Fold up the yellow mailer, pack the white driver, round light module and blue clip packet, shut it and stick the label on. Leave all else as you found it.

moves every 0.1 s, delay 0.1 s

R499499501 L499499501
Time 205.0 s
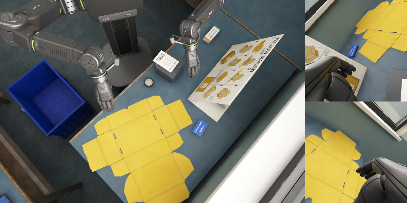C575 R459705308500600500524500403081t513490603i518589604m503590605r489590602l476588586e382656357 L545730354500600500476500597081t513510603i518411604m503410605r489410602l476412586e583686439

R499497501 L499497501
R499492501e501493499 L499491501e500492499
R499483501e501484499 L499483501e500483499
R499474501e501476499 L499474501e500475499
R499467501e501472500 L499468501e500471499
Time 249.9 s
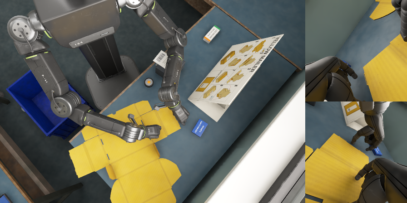C575 R503758280500600500599500516034t512507605i513570605m505536562r492534556l482533550e412706303 L537758295515599503440507580034t512493605i513430605m505463563r492466555l482467550e531722388

Rt501501500 L499500500492497512500
L500500501488499515500
L501500502487501516500
Rt501502500 L501500502488501517500
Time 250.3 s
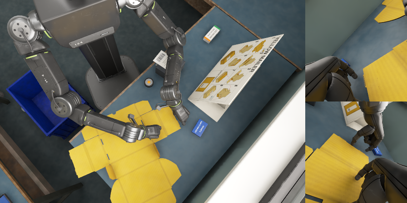C575 R503758280500600500599500516034t512507604i513570605m505536562r492534556l482533550e412706303 L537758295502600494436506577033t512492605i513430605m505463563r492466555l482467550e530724390

Ri500501501 L501499501490501518500e507497515
L501498500495501519500t502500499
Rt501503500 L501497499500501518500
Rt500502500 L500497498505503515500t504500500
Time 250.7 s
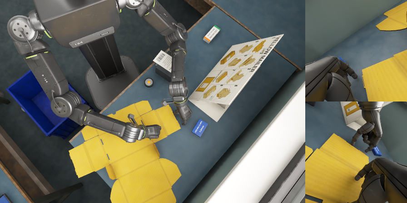C575 R503758280501600500599499516033t513508604i513570606m505536562r492534556l482533550e412707303 L537758295481597485436500577032t510491604i513430605m505463563r492466555l482467550e532723395

Rt500502500 L499497497507506511500
Ri500502500 L498498497507508508500t505501500
L497499498505510506500t506501500
Ri500503500 L497499498504511505500
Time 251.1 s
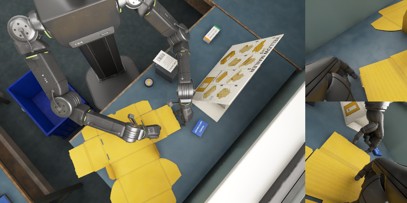C575 R503758280501600500599499516032t513508604i513569606m505536562r492534556l482533550e412707303 L536757294468595494443486581032t510491604i513430605m505463563r492466555l482467550e534721392

L497499497503512505500t506502501
L496499497503516504500t506502501
Rt499501500 L495499496502519502500t506503501
L494498497502519498500
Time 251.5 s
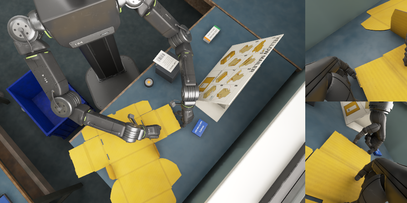C575 R503758280501600500599499516032t513508604i513570606m505536562r492534556l482533550e412707303 L535757294463593503457480588032t512491604i513430605m505463563r492466555l482467550e535718389

L495497498500516495500
Ri500504499 L494496498498512493500
L494495499496510491500t500500499
L493495499493508490500t497499499i503500500
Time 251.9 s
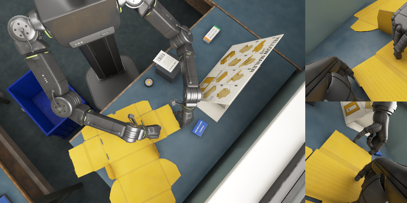C575 R503758280500600500599500516033t513507604i512569605m505536562r492534556l482533550e412707303 L535756293469595509472482594035t517493605i511429605m505463563r492466555l482467550e536716386

Ri500505500 L493494500492507490500t496499499
L491492499493505493500t497499500i504501500
L489489497496503496500
Rt500504501i501505501 L487486495499501497500i505502501
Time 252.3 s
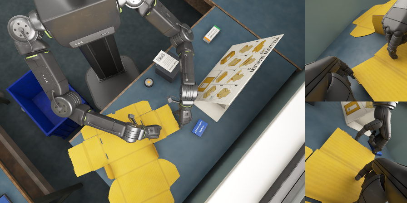C575 R503758280500600500599500516034t512507604i512571605m505536562r492534556l482533550e412706303 L534754293479598503477493597034t513492604i511428605m505463563r492466555l482467550e537717389

L485485494501501497500
L483486494501501496500
Rt500504500 L483488494502502495500
L487493495
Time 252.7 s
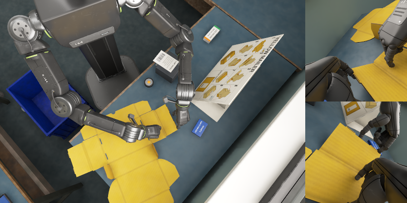C575 R503758280500600500599500516034t512507605i513571605m505536562r492534556l482533550e412706303 L530749291483599502477494597033t513492604i512429605m505463563r492466555l482467550e537716387

L493499498i504502501
L504504503501501497500i504502501
Rt500504499 L514506509502501495500i504502501
L522504512503501492500
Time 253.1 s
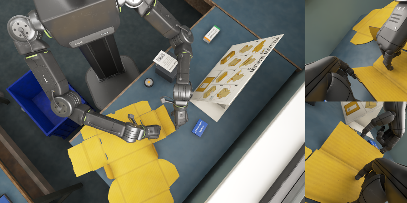C575 R503758280500600500599500516034t512507605i513571605m505536562r492534556l482533550e412706303 L530748291487599503477494597033t513492604i513429606m505463563r492466555l482467550e537716386

Ri500503500 L524499513503501491500
L518496510502501493500i502501500
Li499500499
Li497499499
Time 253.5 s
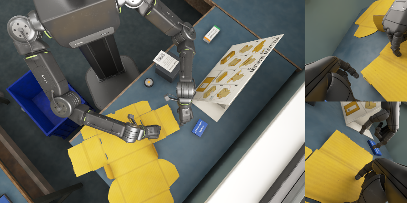C575 R503758280501600500599499516032t512510604i513571605m505536562r492534556l482533550e412707303 L537748295495600506478493597032t513492604i517431606m505463563r492466555l482467550e539714389

Rt500501500 L501500500
Ri500502500 Li497499500
Li499499500
R494493499t501500501 L490492501499504500500e504495499
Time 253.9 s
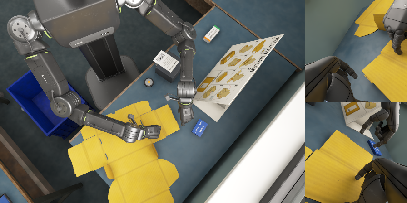C575 R503758280501600500599499516032t512510604i513571605m505536562r492534556l482533550e412707303 L537748295496600506478493597033t513492604i513430605m505463563r492466555l482467550e540713389

R486474496 L474479501499511499500e511485499
R472465489t500499501 L456475498498518499500e513479493
R455469482t500499500i500498500 L442482493498521499500e505486484
R442483477t500499500 L435494487498522500500
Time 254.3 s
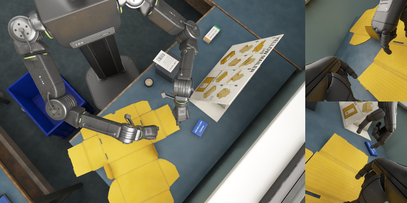C575 R498751278500600500599500516033t513509605i513573605m505536562r492534556l482533550e407705300 L529742294498600505491495599033t513492604i513429605m505463563r492466555l482467550e542710389

R436492474 L433501482499522501500
R438496475500504500500i500499500 L434504480499522500500
R443498477500509500500 L435504479498522500500
R449498480500516501500e453498499 L435504477498522500500
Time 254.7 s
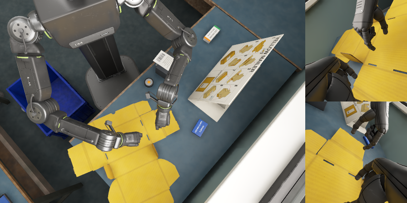C575 R478748270500600499599500514033t513509605i513571605m505536562r492534556l482533550e390705296 L507742288499600504516496599033t513492604i513429605m505463563r492466555l482467550e539710380

R453499481500520501500e457497501 L436504475498522500500
R456499482500522501500 L437505473498522500500
R457499482500523500500 L438505472498522500500
R458499483500523500500 L439505471497522500500
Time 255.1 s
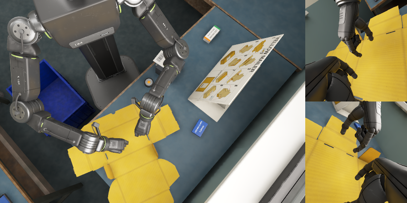C575 R462748263499600499600500491033t513509605i513571605m505536562r492534556l482533550e374705297 L485744280500600503541497591033t513492604i513429605m505463563r492466555l482467550e530712367

R458498483500524500500 L439504471497522500500
R458498484500524500500 L439504472498517500500
R458499484500524501500 L439504472
R458498483499523501500 L440505472499504501500
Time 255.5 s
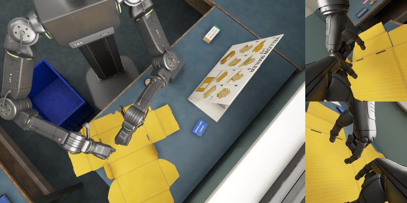C575 R447747257500600499593500464033t513509605i513571605m505536562r492534556l482533550e361704300 L465746270501600501561499579033t513492604i513429605m505463563r492466555l482467550e516711354

R458499483499523501500 L440508471e448488468
R459498483499523500500 L443515472e450481469
R459499484500523500500 L447525474e448477471
R459498484500524500500 L462525480e457479479
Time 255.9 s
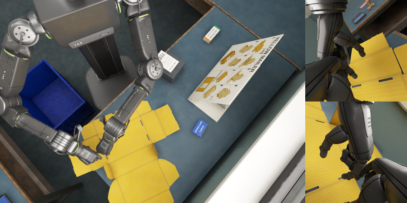C575 R433747251499600499580500440033t513509605i513571605m505536562r492534556l482533550e351702303 L444750260500600501563499578033t513492604i513429605m505463563r492466555l482467550e499707343

R459498484500524501500 L479517488e472487488
R459498483499524501500
R460498483499523501500
R459499483499523501500
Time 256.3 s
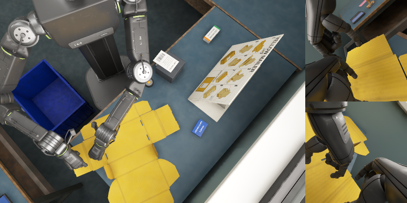C575 R419747245499600499560500420033t513509605i513571605m505536562r492534556l482533550e344700307 L436756256500600500563500578033t513492604i513429605m505463563r492466555l482467550e488702337

R458500483499522501500
R461511480499518501500
R467527476e501502501
R478535478504503498500 L501502502
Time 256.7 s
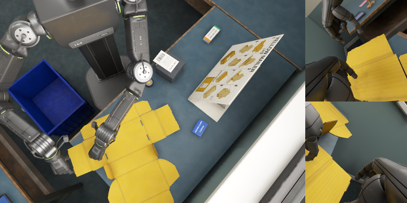C575 R405748239498600499540500408033t513509605i513571605m505536562r492534556l482533550e339698309 L437756256500600500563500578033t513492604i513429605m505463563r492466555l482467550e488702337

R489532486509497495500 L501508502
R497522494512494492500 L501510502e496499499
R500514499511493491500 L501508502e497497498
R502508500510492491500 L501505502e499495497
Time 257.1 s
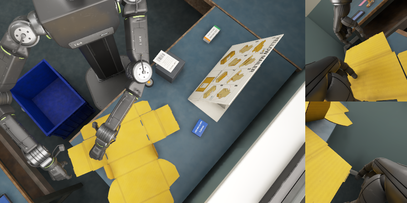C575 R401759234504599510542507410033t513509605i513571605m505536562r492534556l482533550e342700308 L437758256500600500563500578033t513492604i513429605m505463563r492466555l482467550e488702338

R502507500509492492500 L501505502e497496497
R503505500509492492500
R504504500508492492500 L501506501
R504502500508491491500
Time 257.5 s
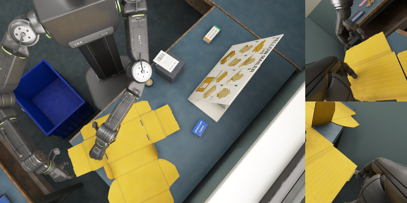C575 R402761234512597521551512415033t513509605i513571605m505536562r492534556l482533550e345701307 L436758256500600500563500578033t513492604i513429605m505463563r492466555l482467550e488701337

R505501501508490491500 Lt499500500
R504500501509491490500 Lt499500501
R505498500511492488500
R504496500511494488500
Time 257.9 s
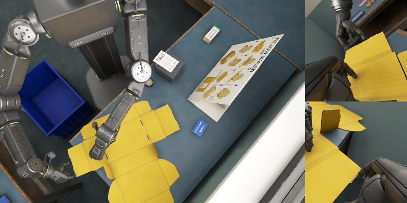C575 R403762235520593532561514422033t513509605i512571605m505536562r492534556l482533550e350703305 L436758255500600500563500578033t513493604i513430605m505463563r492466555l482467550e488700337

R504493501509496489500
R504490502505498493500 Li500498501
R504488502501499497500 Lt499499500
R504487503498499500500i502500500 Lt499498500i500497501
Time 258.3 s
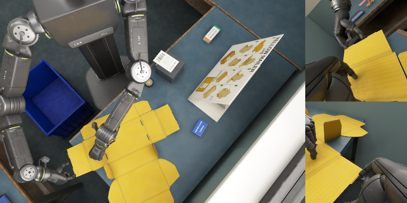C575 R404759235529586542566513426032t513509605i511570605m505536562r492534556l482533550e355703302 L436758255500600500563500578033t513493605i512431605m505463563r492466555l482467550e487700336

R506486504495499502500i503501500
R508485505492498505500 L502506502i500496500
R511485507490498508500
R514485508489498511500i504501501
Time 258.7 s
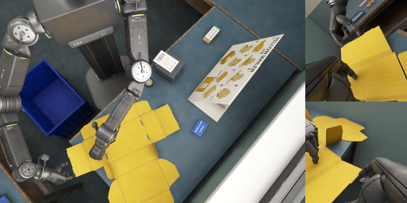C575 R405754235526589536566511426032t513508605i511570605m505536562r492534556l482533550e351702303 L436758255500600500563501578033t513493605i512431606m505463563r492466555l482467550e488700337

R516484510488497513500 Lt500498499
R517485510488497514500i504501501 Li501495500
R518486511489497512500 Li501494500
R515491509492498509500 Li502493500
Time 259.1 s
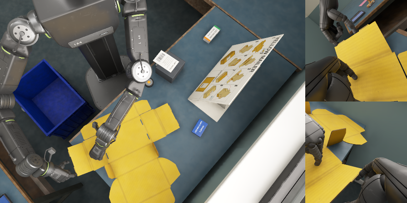C575 R409749237512596524566510426033t513508605i512571605m505536562r492534556l482533550e347699304 L437758255499600499563501578032t513492604i512432605m505463563r492466555l482467550e488701337

R510495506 Lt499498500
R499500501497498504500i502499500 Lt499498500
R487503495497499504500
R478503491496499505500 Li501493500
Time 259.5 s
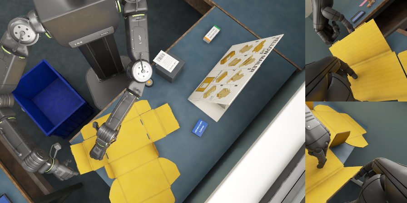C575 R411747238505598518567510426033t513508605i514571606m505536562r492534556l482533550e346698304 L437758256499600499562501578032t513492604i513431605m505463563r492466555l482467550e488701337

R473499489495499506500
R477497491495499505500 Lt498498501
R486497495 Li501492500
Ri498500500
